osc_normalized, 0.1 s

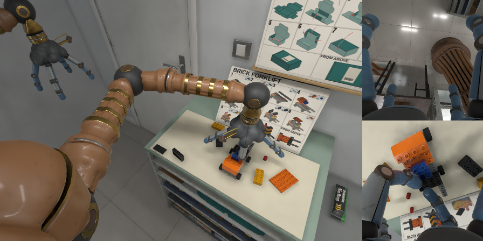R 292 -758 105, 0 0 -100, 83 -55 0, 11, tips 0 -16 162, 146 0 158, 0 15 162, -146 0 158. L 745 -119 335, 0 0 -100, 0 -100 0, 195, tips 0 110 179, 110 0 179, 0 -110 179, -110 0 179. Base. Camera -73 -448 748, 69 -14 -71, -29 -95 -9

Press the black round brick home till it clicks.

[0.000, 0.000, 0.000, 0.000, 0.000, 0.000, 0.93, 0.000, 0.000, 0.000, 0.000, 0.000, 0.000, 0.000, 0.000, 0.000, 0.000, 0.000, 0.000, 0.000, 0.000, 0.000, 0.000, 0.000, 0.000, -1.00, 0.000, 0.000, 0.000, 0.000, 0.000, 0.000, 0.000, 0.000, 0.000, 0.000, 0.000, 0.000, 0.000, 0.000, 0.000]
